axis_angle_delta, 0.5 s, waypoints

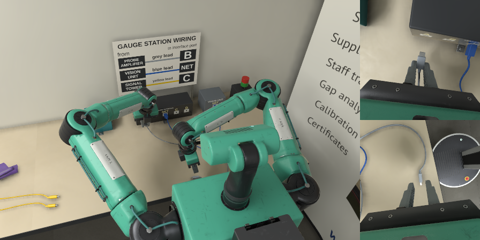R 378 -6 945, -3 -25 -97, -100 8 1, 26. L 702 132 929, 25 -1 -97, 0 -100 1, 16. Base. Camera -353 315 1927, 70 -24 -67, -29 -96 3

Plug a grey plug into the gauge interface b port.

right position: -0.1 0.3 -0.1; rotation: -0.02 -0.69 0.72 0.5
left position: 0.0 -0.2 0.0; rotation: 0.66 -0.70 0.26 0.1; gripper: 0.0
base: 0.0 0.0 0.0
